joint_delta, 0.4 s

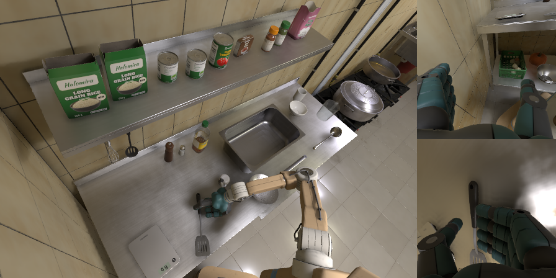R joints -27 68 122 -124 54 9, 347 -443 890, 40 11 -91, -88 -22 -42, 35, tips 0 -71 181, 43 -11 166, 14 -11 166, -14 -11 166, -43 -11 166. L joints -53 11 116 95 -36 -15, 228 223 828, 79 -43 -43, -52 -84 -12, 156, tips 0 97 180, 43 -93 183, 14 -93 183, -14 -93 183, -43 -93 183. Torso joints 592. Camera 515 -16 2130, -7 -58 -81, -97 -15 18

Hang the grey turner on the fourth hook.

R506490496498507494501t500500500i500500499m500500499r500500499l500500499
